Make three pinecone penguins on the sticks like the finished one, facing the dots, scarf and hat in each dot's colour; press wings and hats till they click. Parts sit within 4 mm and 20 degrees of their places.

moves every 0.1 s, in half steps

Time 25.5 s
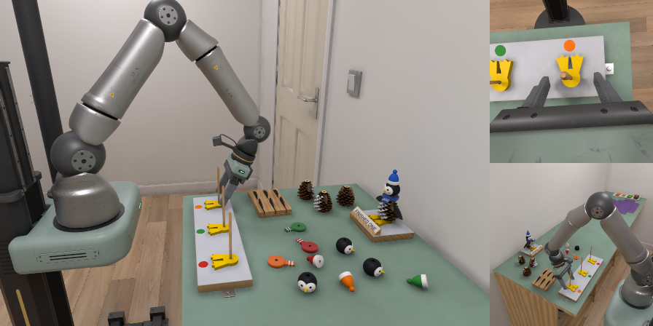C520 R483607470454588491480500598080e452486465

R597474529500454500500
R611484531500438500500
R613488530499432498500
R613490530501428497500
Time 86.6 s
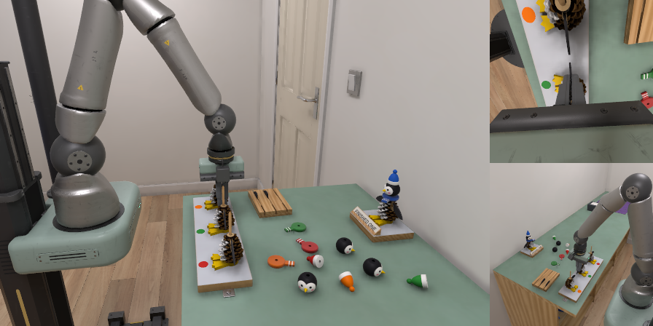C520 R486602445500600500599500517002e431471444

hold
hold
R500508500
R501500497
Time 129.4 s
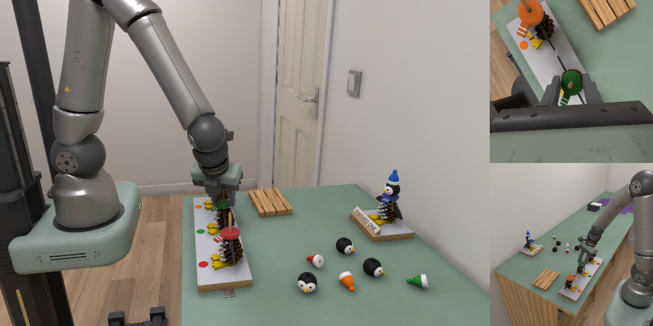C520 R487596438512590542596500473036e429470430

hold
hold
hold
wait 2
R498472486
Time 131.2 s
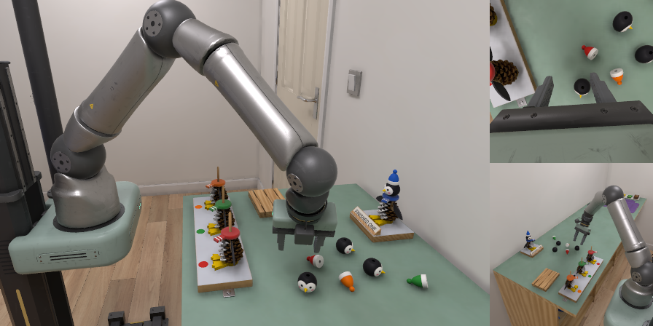C520 R530599391504590544600501490061e468496411

R525524476
R511512489
hold
hold
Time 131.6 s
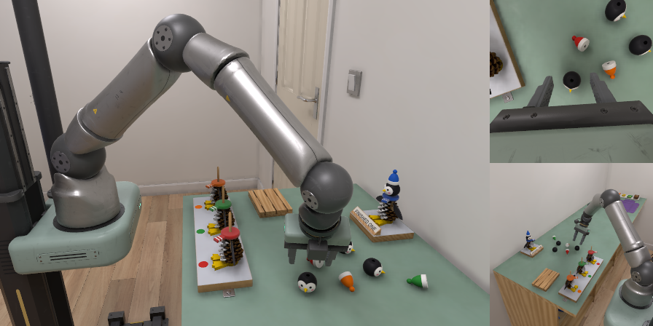C520 R533602388504590544600500490061e471500409

hold
R499528503
R499554503
R498560501
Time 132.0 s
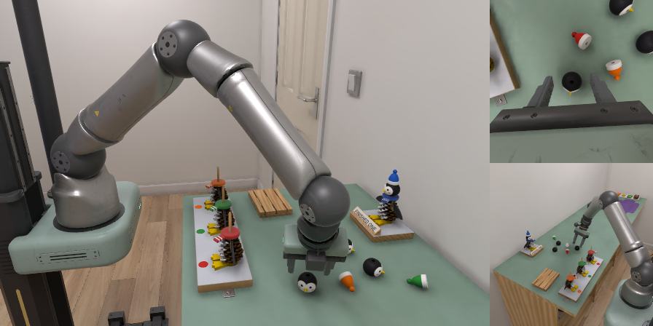C520 R533610388504590543600500490061e473502408

R498548501
R500536500
R500526500
R500512500
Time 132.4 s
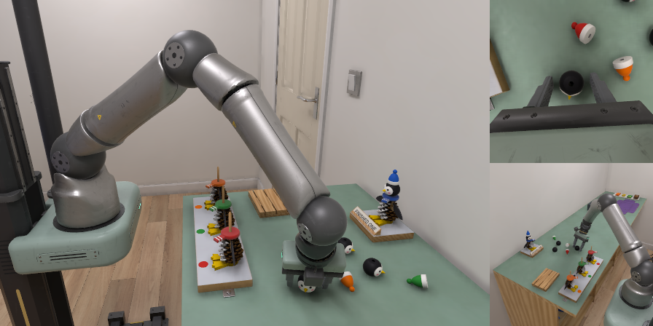C520 R533617389504590544600500490061e476506406

hold
hold
R500500500500500500472
hold
hold
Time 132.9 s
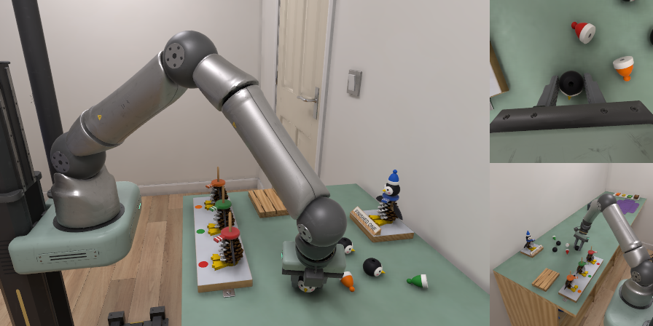C520 R533617389504590544600500490038e476507406

hold
R498496501
R493474503
R483450507500506500500
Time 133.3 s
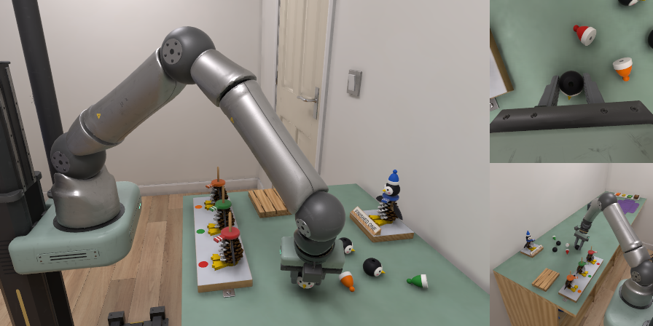C520 R532614389505590543599500490038e475505407

R467434514500526500500
R450430521500546500500
R443430524500556500500
R443434524501560502500
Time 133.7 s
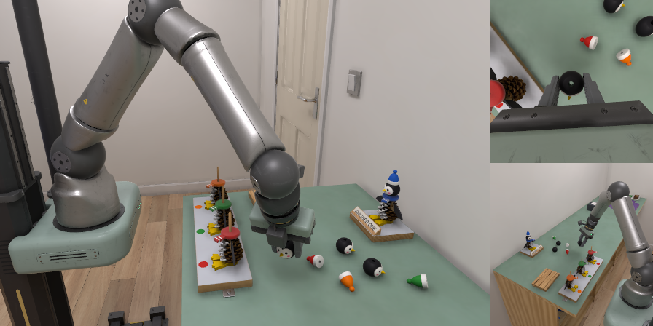C520 R521598394520590539589499455038e460488414

R442436522501562502500
R440438521500562500500
R438440522500562500500
R438442522501558502500
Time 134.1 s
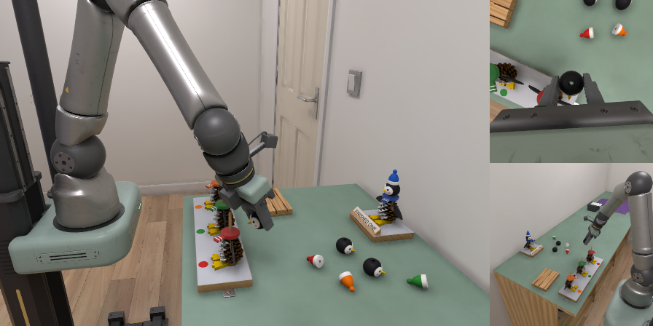C520 R507585399536590525558500419038e436473424

R434450524501548502500
R436464523500536500500
R451484518500520500500
R471500512
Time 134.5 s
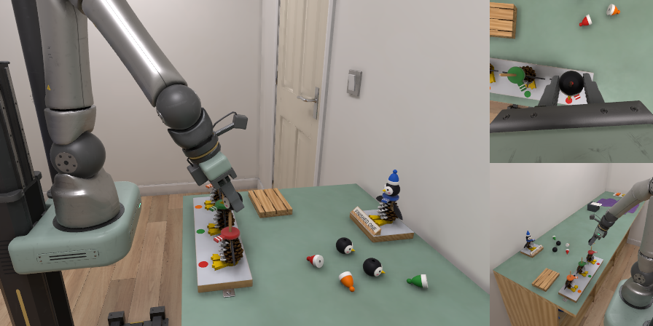C520 R495578403541590517538500408038e413467428

R487508505
R496510502
hold
hold
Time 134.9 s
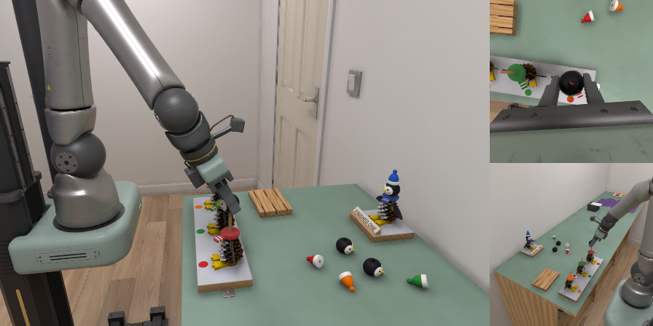C520 R494580404541590517538500408038e412467428

hold
R499504498
R499508498500502500500
R500512500
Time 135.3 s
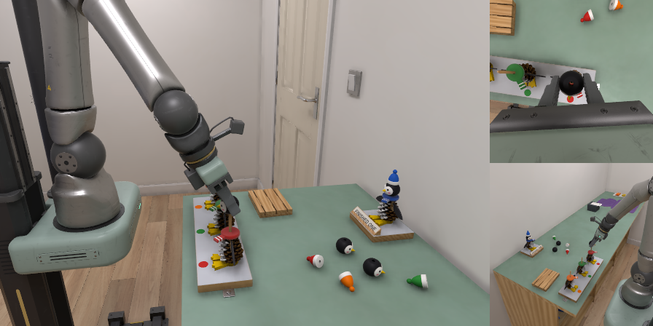C520 R494581403541590516538500407038e413467428

R500514500
R502520499
R500526500
R500530500
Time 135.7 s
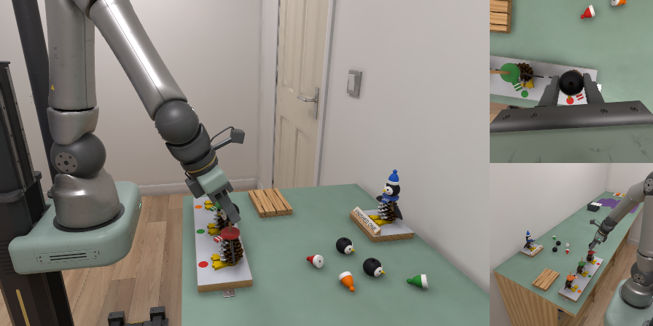C520 R494586403541590516538500407038e417467428

R500528500
R500526500
R500524500
R500518500
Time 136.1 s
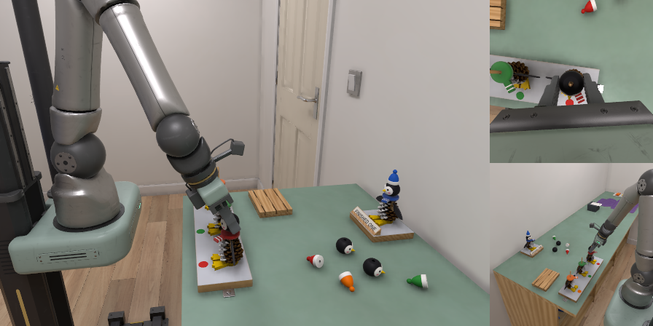C520 R494592403541590516538500407038e423469427

R500510500
hold
hold
hold
R500500500500500500518
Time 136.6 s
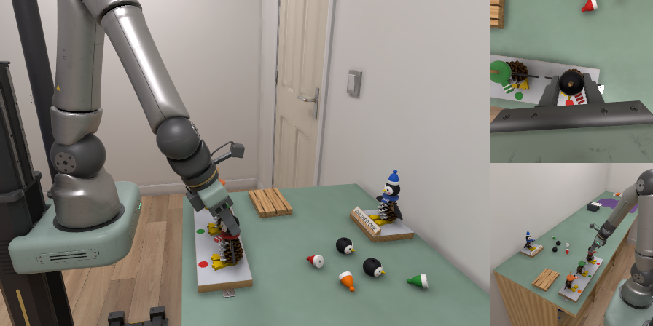C520 R494593403541590516538500407038e425469427

hold
hold
hold
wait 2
R510476504500500500504
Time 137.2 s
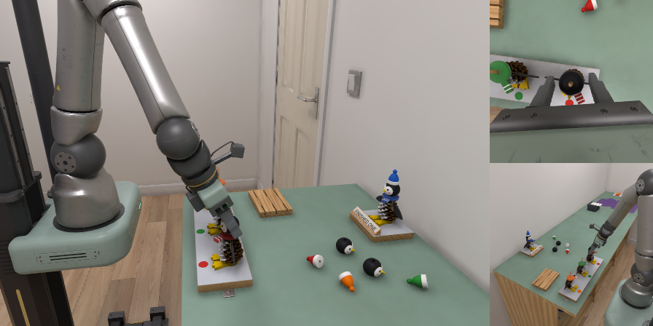C520 R494592403541590516538500407058e425469427

R526456511
R560472524500504500500
R595498536500510500500
R611514542500514500500
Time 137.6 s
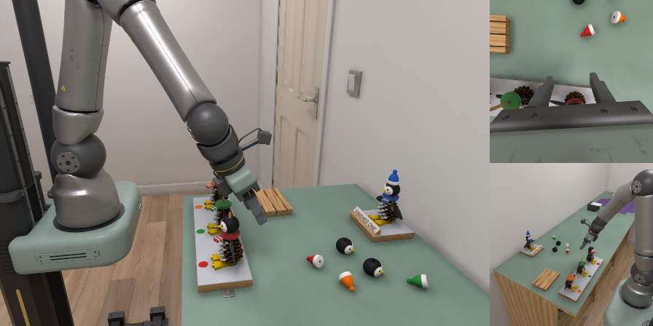C520 R507587408541590515534500406060e427470430

R611516538500516500500
R615520525500518500500
R618524511500518500500
R616526492499518498500
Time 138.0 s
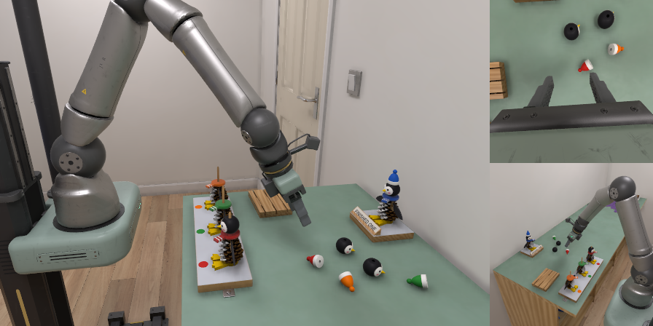C520 R536592414542590509520500402060e447477435

R614528478499518498500
R611528464501518497500
R608530452499518498500
R599530447499514498500
